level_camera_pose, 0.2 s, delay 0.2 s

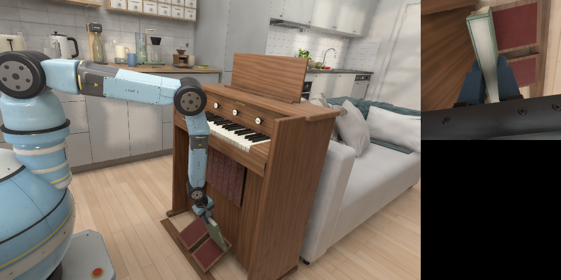R 47 801 989, 32 92 22, -75 39 -53, 21. Camera 1106, 2 35 94, 100 -7 0
R512700497532592522425539447021

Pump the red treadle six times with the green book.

R516707501530593521424537447000
